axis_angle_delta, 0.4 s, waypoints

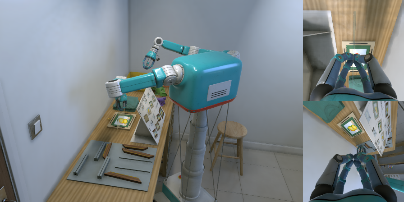R 491 144 398, -13 57 -81, -81 41 41, 5, tips 0 -9 124, 9 0 123, 0 9 123, -9 0 123. L 354 424 173, -3 3 -100, -5 100 3, 1, tips 0 6 121, 7 0 122, 0 -8 122, -7 0 122. Base. Camera -1107 1143 1079, 74 -49 -46, -54 -84 4

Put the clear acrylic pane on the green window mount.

right position: 0.0 0.0 0.0; gripper: 0.4; thumb: 0.0 0.0 -0.1; index: 0.0 0.0 0.0; middle: 0.0 -0.1 0.0; ring: 0.0 0.0 0.0
left position: 5.1 -8.4 -0.9; rotation: 0.18 0.46 -0.87 0.4; gripper: 0.0; thumb: 0.0 -2.6 -2.2; index: -3.7 -0.2 -4.1; middle: 0.0 3.8 -4.0; ring: 3.8 -0.2 -4.1
base: 0.0 0.0 0.0
